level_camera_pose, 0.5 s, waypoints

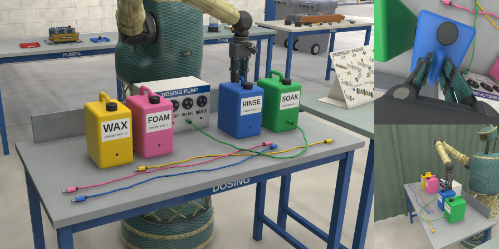R 224 476 1833, 0 100 0, -88 0 -47, 27. Base. Camera 719, 0 35 94, 100 -1 0
R556619708500600500412500453027 B500500500

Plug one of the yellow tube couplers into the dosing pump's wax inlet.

R557614708500600500412500452032
